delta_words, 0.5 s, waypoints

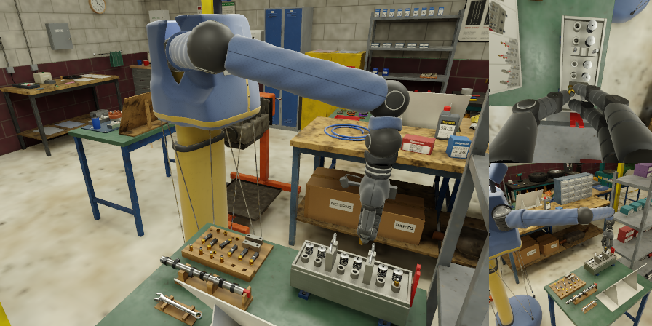R 316 521 690, -1 100 0, 47 0 88, 0, tips 0 -11 176, 15 14 179, -15 7 176. Camera 763, -1 41 91, 100 2 0

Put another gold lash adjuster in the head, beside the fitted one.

R right 63 down 64 near 24 tipnear 1t500505498i500492497m500500500
